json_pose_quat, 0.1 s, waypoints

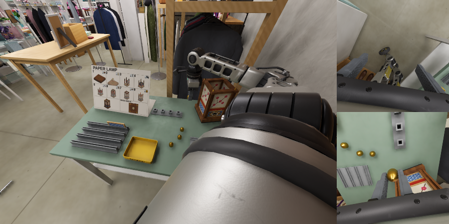R 323 -522 196, -1 0 -100, 60 -80 0, 24. L 240 400 331, 0 0 -100, 79 -62 0, 110. Base. Head -50 45. Camera 92 -62 574, 46 -54 -71, -77 -64 0
{"right": {"position": [0.323, -0.522, 0.196], "rotation": [0.001, 0.949, 0.316, -0.003], "gripper": 0.024}, "left": {"position": [0.240, 0.400, 0.331], "rotation": [0.000, 0.900, 0.437, 0.000], "gripper": 0.110}, "base": [0.000, 0.000, 0.000], "head": [-0.872, 0.784]}

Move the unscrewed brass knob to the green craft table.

{"right": {"position": [0.339, -0.478, 0.095], "rotation": [-0.001, 0.996, 0.086, 0.000], "gripper": 0.000}, "left": {"position": [0.239, 0.400, 0.331]}, "head": [-0.869, 0.784]}
